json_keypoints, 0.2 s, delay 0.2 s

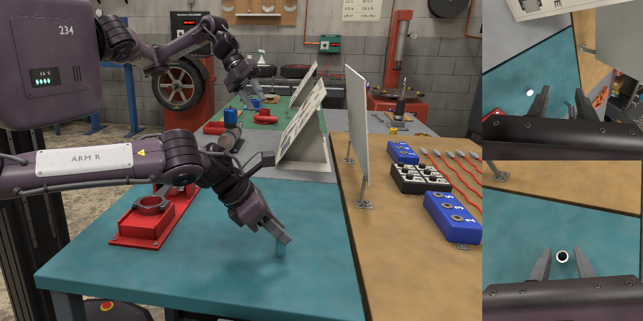R 649 64 60, 55 40 -73, 59 -80 0, 36. L 424 431 242, 63 -23 -74, 74 -9 66, 41. Base. Camera 838 -504 438, -42 84 -35, 89 45 1
{"right": {"points": [583.4, 16.2, 147.8, 632.4, 87.0, 59.7, 665.7, 41.9, 59.8]}, "left": {"points": [348.1, 458.1, 330.8, 446.6, 428.2, 262.0, 401.2, 433.7, 221.6]}, "base": [0.0, 0.0, 0.000]}

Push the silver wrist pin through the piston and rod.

{"right": {"points": [582.6, 16.2, 144.8, 640.4, 75.8, 57.1, 657.0, 53.2, 57.2]}, "left": {"points": [348.0, 458.2, 330.7, 446.5, 428.3, 262.0, 401.0, 433.8, 221.6]}}
